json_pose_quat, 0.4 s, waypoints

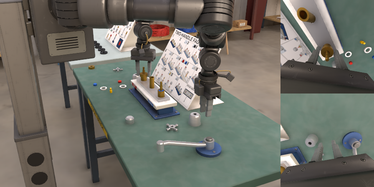R 514 -269 952, 0 0 -100, 1 -100 0, 29. L 432 162 966, 0 0 -100, -78 62 0, 45. Base. Camera -69 -1150 1505, 31 85 -42, 94 -35 -2
{"right": {"position": [0.514, -0.269, 0.952], "rotation": [0.000, 1.000, 0.004, 0.000], "gripper": 0.029}, "left": {"position": [0.432, 0.162, 0.966], "rotation": [0.001, -0.434, 0.901, 0.000], "gripper": 0.045}, "base": [0.000, 0.000, 0.000]}

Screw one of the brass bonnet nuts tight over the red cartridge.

{"right": {"rotation": [-0.003, 1.000, 0.004, 0.000]}, "left": {"position": [0.431, 0.162, 0.966], "rotation": [0.001, -0.468, 0.884, 0.001], "gripper": 0.052}, "base": [0.000, 0.000, -0.001]}
